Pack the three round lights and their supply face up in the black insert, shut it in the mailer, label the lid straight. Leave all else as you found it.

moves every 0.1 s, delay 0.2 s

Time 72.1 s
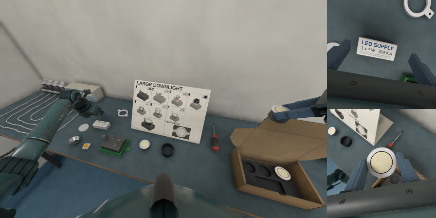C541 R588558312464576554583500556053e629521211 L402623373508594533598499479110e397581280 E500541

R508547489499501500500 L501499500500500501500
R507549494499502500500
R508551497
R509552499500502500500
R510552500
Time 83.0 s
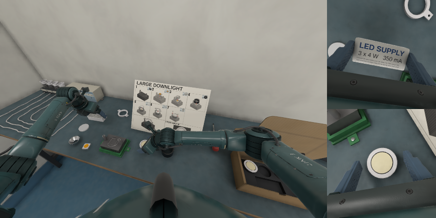C541 R474634337445577533550500586078e575574301 L402618373507594533598500479096e396579281 E500541

hold
R500500500500500500496
hold
R500500500500500500496
hold
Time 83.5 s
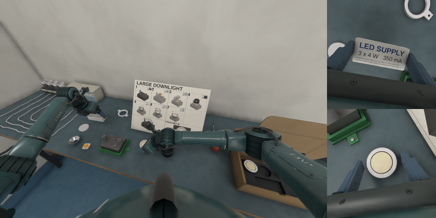C541 R474634337445577533550500586070e575574301 L402618373507594533598500479096e396579281 E500541

R500500500500500500496
hold
R500500500500500500496
hold
R500500500500500500496
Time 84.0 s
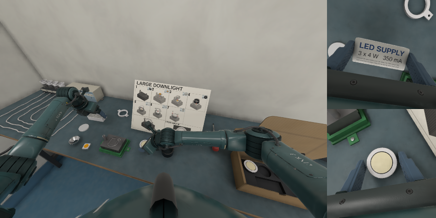C541 R474634337445577533550500586058e575574301 L402618373507594533598500479096e396579281 E500541

hold
R500500500500500500496
hold
R500497500500500500496 L504498500
R501483500 L519490500500497500500e507505503
R504467500e509481508 L537481500500494500500
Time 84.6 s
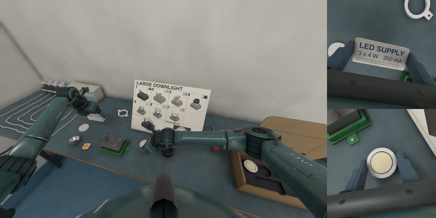C541 R474634337445577533550500586053e575574301 L402618373507594533598500479096e396579281 E500541

R513461500 L547476500500492500500
R523464500 L545477500500492500500
R532467500500499500500 L529486500
R537469500 L511494500
R540470500
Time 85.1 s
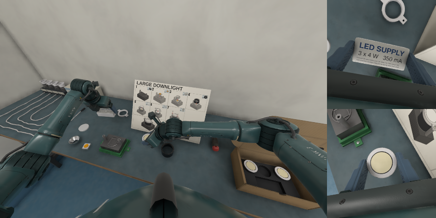C541 R482616337444576533550500586053e585564302 L422608373503594534600501491096e403581285 E500541

R540470500
R540469501e536473485
R540470501500499500500
R541470500
R538472500
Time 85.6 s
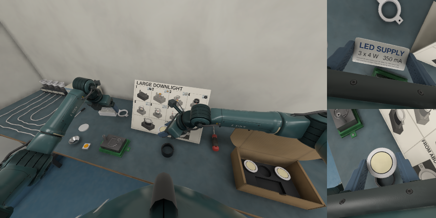C541 R503600337444576532550499587053e605552295 L422608373503594534600500490096e403581285 E500541

R524482500
hold
hold
hold
R501500500
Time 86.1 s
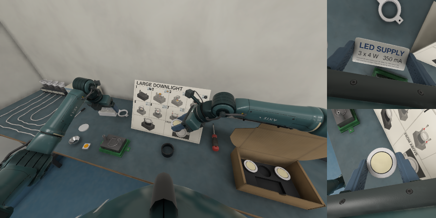C541 R514593337444576532549500587053e613546288 L422608373503594534600500490096e403581285 E500541

hold
B499499500
B498496498
B496493497
B494489495
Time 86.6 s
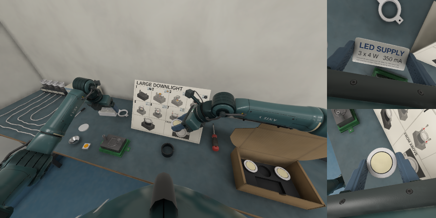C541 R514593337444576532549500587053e613546288 L422608373503594534600500490096e403581285 E500541

B492485493
B490481491
B487477489
B485474488
B484471487
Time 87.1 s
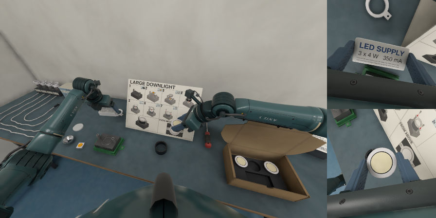C541 R514593337444576532549500587053e613546288 L422608373503594534600500490096e403581285 E500541

B483469486
B481467484
B480465483
B479463483
B478461482
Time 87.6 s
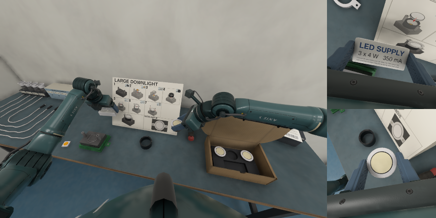C541 R514593337444576532549500587053e613546288 L422608373503594534600500490096e403581285 E500541

B478460482
B477460481
B477460481
B477461481
B478461482
